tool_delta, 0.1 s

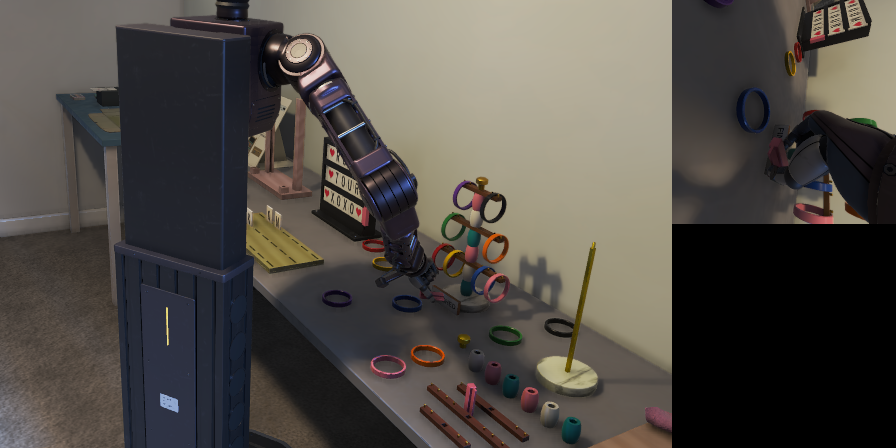R 262 695 1445, 58 81 3, -4 -1 100, 13, tips 13 21 104, 13 56 105, 5 37 56, -8 34 50, -18 33 46. Base. Camera 738, 2 35 94, 100 -6 0

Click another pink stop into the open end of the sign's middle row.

R500503484505514508487t500505499i501496499m500500501r500500500l500500500 B500500500
